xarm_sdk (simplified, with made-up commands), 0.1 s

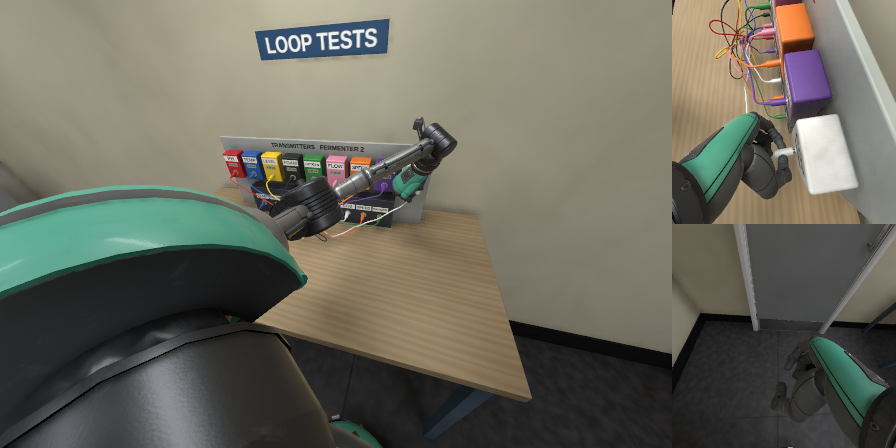R 421 -416 173, 37 27 -89, 26 -95 -18, 11, tips 18 29 107, 18 65 108, 7 44 74, -10 40 66, -22 39 59. L 636 413 169, 59 3 -80, 65 -60 46, 0, tips 15 -36 106, 18 -56 108, 7 -45 62, -10 -43 56, -22 -42 51. Base. Head 52 37. Camera 86 68 560, 45 63 -64, 78 -62 -6
right.set_servo_cartesian([420.7, -416.2, 172.8, -168.3, -24.8, 10.1])
right.set_gripper_position(94)
right.move_thumb(18.0, 28.7, 106.8)
right.move_index(17.5, 64.8, 108.0)
right.move_middle(6.7, 43.9, 73.7)
right.move_ring(-9.6, 40.4, 66.0)
right.move_little(-21.6, 39.3, 59.1)
left.set_servo_cartesian([635.5, 412.6, 169.2, 150.1, -22.0, 59.3])
left.set_gripper_position(0)
left.move_thumb(14.5, -35.6, 105.9)
left.move_index(18.5, -56.2, 108.4)
left.move_middle(6.5, -45.1, 62.4)
left.move_ring(-9.9, -42.9, 55.9)
left.move_little(-22.2, -42.4, 50.7)
base.move(0.0, 0.0, 0.0)
head.move(51.6, 36.9)

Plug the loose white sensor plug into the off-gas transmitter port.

right.set_servo_cartesian([420.8, -415.8, 173.0, -168.4, -24.8, 10.1])
right.set_gripper_position(95)
right.move_thumb(18.4, 28.7, 106.8)
right.move_index(17.6, 64.3, 107.9)
right.move_middle(6.7, 43.8, 73.3)
right.move_ring(-9.6, 40.3, 65.8)
right.move_little(-21.4, 39.3, 59.1)
left.set_servo_cartesian([640.2, 418.1, 173.9, 149.9, -22.4, 59.6])
left.move_thumb(19.5, -52.4, 95.7)
left.move_index(22.5, -38.3, 96.4)
left.move_middle(6.6, -44.3, 62.4)
left.move_ring(-10.0, -43.0, 55.8)
left.move_little(-21.8, -42.5, 50.7)
base.move(0.0, 0.1, 0.0)
head.move(51.5, 36.9)
